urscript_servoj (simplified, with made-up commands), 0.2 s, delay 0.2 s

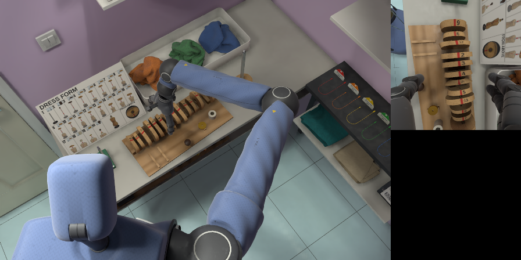R joints 76 19 -95 92 -69 -11 123, 737 91 156, 2 21 -98, 79 60 14, 143, tips 0 -83 177, 15 82 178, -15 82 178. Torso joints 912. Base. Camera -58 -271 1668, 44 12 -89, 16 -99 -5
servoj([1.3313, 0.3287, -1.6668, 1.6098, -1.1974, -0.1947, 2.1394])
rq_move(15)
set_thumb([0.000, -0.083, 0.177])
set_index([0.015, 0.082, 0.178])
set_middle([-0.015, 0.082, 0.178])
set_torso([0.912])
set_base([0.000, 0.000, 0.0000])

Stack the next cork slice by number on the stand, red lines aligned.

servoj([1.4180, 0.0965, -1.8402, 1.4986, -1.2672, -0.1373, 2.1742])
set_middle([-0.015, 0.083, 0.178])
set_torso([0.911])
set_base([0.000, 0.000, 0.0001])
